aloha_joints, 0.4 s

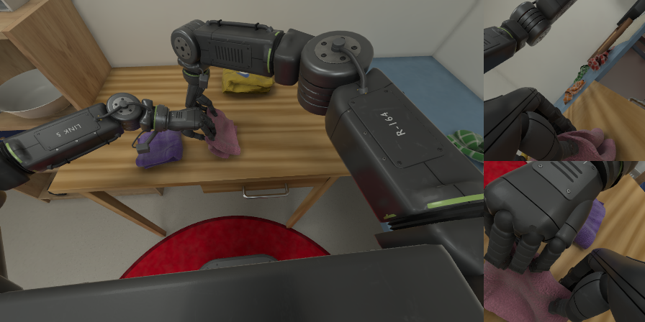R joints 95 -2 -101 55 104 -79 -34, 550 47 861, -1 -52 -85, 1 85 -52, 5, tips 13 26 106, 18 44 106, 3 43 106, -11 39 102, -24 40 92. L joints 68 52 -81 105 -44 39 105, 464 47 863, 8 -53 -85, 6 85 -52, 6, tips 10 -25 104, 18 -43 106, 3 -43 108, -11 -41 104, -24 -40 92. Torso joints 603. Base. Head -6 57. Camera 124 -6 1263, 54 -5 -84, -10 -100 0
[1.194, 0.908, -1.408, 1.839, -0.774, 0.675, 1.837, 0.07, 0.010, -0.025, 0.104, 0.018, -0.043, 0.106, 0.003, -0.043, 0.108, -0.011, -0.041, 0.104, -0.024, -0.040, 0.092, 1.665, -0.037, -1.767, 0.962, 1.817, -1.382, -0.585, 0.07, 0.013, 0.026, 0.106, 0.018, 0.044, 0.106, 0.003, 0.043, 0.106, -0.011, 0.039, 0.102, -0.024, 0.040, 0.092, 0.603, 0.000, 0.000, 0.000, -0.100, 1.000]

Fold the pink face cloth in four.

[1.154, 0.904, -1.399, 1.823, -0.764, 0.664, 1.790, 0.00, 0.015, -0.052, 0.094, 0.015, -0.026, 0.098, 0.004, -0.031, 0.101, -0.011, -0.038, 0.102, -0.023, -0.041, 0.092, 1.629, -0.052, -1.783, 0.944, 1.788, -1.357, -0.596, 0.00, 0.016, 0.055, 0.093, 0.016, 0.028, 0.099, 0.004, 0.034, 0.102, -0.011, 0.038, 0.102, -0.023, 0.041, 0.092, 0.603, 0.000, 0.000, 0.000, -0.100, 0.998]
